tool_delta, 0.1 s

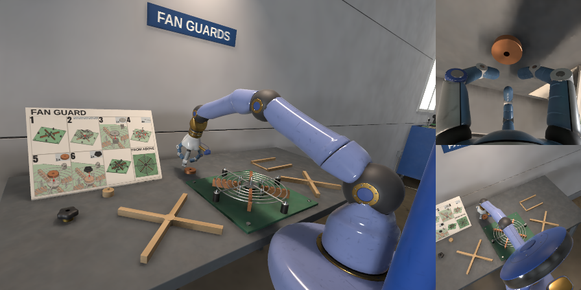R -114 350 982, -23 94 26, -88 -9 -46, 35, tips 0 -25 133, 22 13 133, -22 13 133. Base. Camera 395, 3 25 97, 99 -10 0

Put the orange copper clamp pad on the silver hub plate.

R488508523500499507501t500499500i500500500m500500500 B500500500
